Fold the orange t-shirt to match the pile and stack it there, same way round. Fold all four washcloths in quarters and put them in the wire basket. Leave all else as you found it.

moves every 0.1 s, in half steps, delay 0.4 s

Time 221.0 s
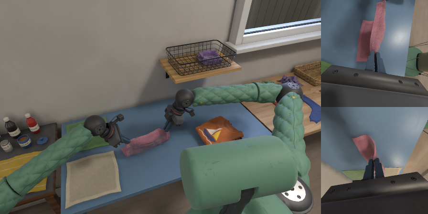C539 R507693441461592495538511408006e654644453 L462692421551580531539511409004e353670310

R513524471498500499500e504512500 L512524473496502499500
R510518478 L510518478
R507510486 L507512486
R505506491 L505504491
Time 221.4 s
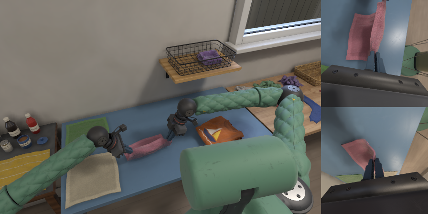C539 R510701432462592492538508408006e656647452 L465700413551580530539509408004e353673305

R502502494 L502500494
hold
L501498498
hold
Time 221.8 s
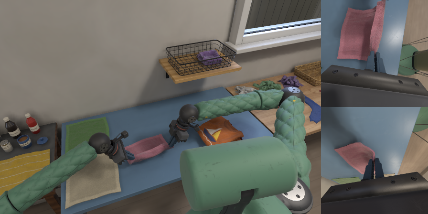C539 R513706427463592492538507408006e657649451 L467705409552581528538507408004e353675302

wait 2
R501498503498500499500 L499496502
R498498506 L498496506498498499500
R495498513498498499500 L495498513496498499500e503498516
R492498521496498499500 L493498519496498499500
